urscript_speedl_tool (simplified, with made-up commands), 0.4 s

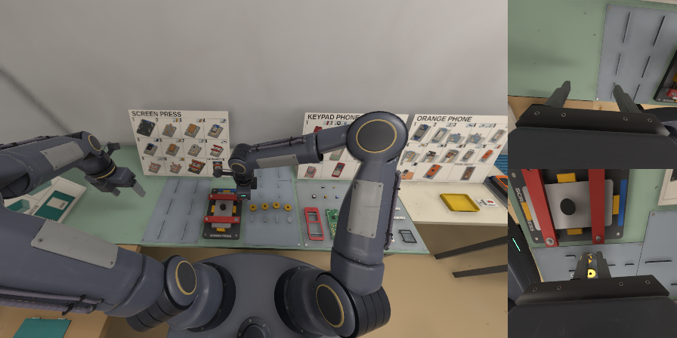R -34 591 327, 0 100 0, 0 0 100, 15. L -441 523 304, 0 100 -1, 100 0 -4, 82. Base. Camera 664, 0 79 62, 100 0 0

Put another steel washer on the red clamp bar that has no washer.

right: speedl(in_tool([0.063, 0.030, 0.008, 0.00, 0.00, 0.00]), a=5)
right: rq_move(232)
left: speedl(in_tool([0.000, -0.001, 0.000, 0.00, 0.00, 0.00]), a=5)
left: rq_move(64)
set_base([0.000, 0.000, 0.000])
